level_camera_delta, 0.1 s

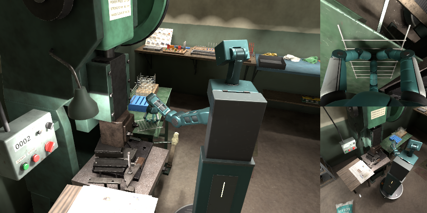R -40 939 1492, -5 100 -2, -19 -3 -98, 16, tips 0 -16 136, 14 8 137, -14 8 136. Base. Camera 1754, 1 47 88, 100 -3 0

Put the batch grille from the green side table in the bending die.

R479506492501499498501t500500500i500499500m500500500 B500500500
